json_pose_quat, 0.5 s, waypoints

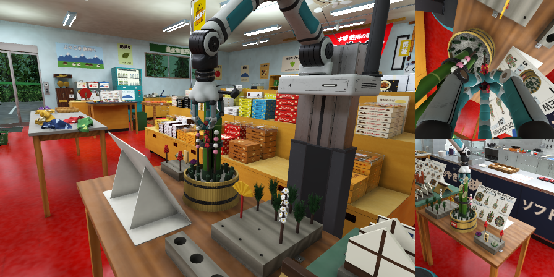R 640 -24 1069, -17 -17 -97, 87 -48 -7, 12, tips 0 -14 144, 13 -4 145, 9 11 145, -8 12 145, -13 -4 145. Base. Camera 1084 579 1190, -58 -78 -22, -80 59 2
{"arm": {"position": [0.640, -0.024, 1.069], "rotation": [0.028, 0.854, 0.507, -0.117], "gripper": 0.012, "thumb": [0.000, -0.014, 0.144], "index": [0.013, -0.004, 0.145], "middle": [0.009, 0.011, 0.145], "ring": [-0.008, 0.012, 0.145], "little": [-0.013, -0.004, 0.145]}, "base": [0.000, 0.000, 0.000]}

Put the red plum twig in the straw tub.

{"arm": {"position": [0.639, -0.025, 1.059], "rotation": [0.029, 0.853, 0.507, -0.119], "gripper": 0.000, "thumb": [0.000, 0.003, 0.133], "index": [-0.012, 0.004, 0.126], "middle": [-0.007, -0.010, 0.126], "ring": [0.006, -0.009, 0.127], "little": [0.011, 0.004, 0.126]}}
